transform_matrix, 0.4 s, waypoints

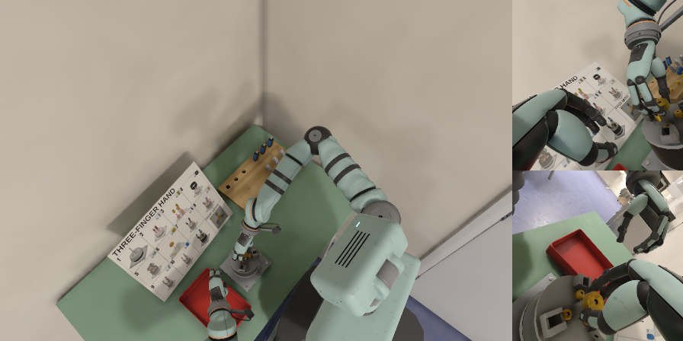R 385 -34 931, 0 0 -100, 11 99 0, 17, tips 14 25 104, 21 55 105, 4 55 105. L 390 86 978, 23 -46 -86, -79 42 -44, 24, tips 13 -21 104, 18 -58 105, 4 -58 105. Base. Camera 131 259 2086, 30 -44 -85, -84 -54 -1
right matrix: -0.994 0.109 0.002 0.385 0.109 0.994 0.003 -0.034 -0.002 0.003 -1.000 0.931; gripper: 0.017; thumb: 0.014 0.025 0.104; index: 0.021 0.055 0.105; middle: 0.004 0.055 0.105
left matrix: -0.564 -0.794 0.227 0.390 -0.780 0.423 -0.461 0.086 0.270 -0.437 -0.858 0.978; gripper: 0.024; thumb: 0.013 -0.021 0.104; index: 0.018 -0.058 0.105; middle: 0.004 -0.058 0.105
base: 0.000 0.000 0.000

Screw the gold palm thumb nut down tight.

right matrix: -0.848 0.529 -0.001 0.383 0.529 0.848 0.001 -0.036 0.001 0.000 -1.000 0.931; gripper: 0.000; thumb: 0.016 0.058 0.087; index: 0.017 0.037 0.098; middle: 0.005 0.039 0.097
left index: 0.018 -0.058 0.106
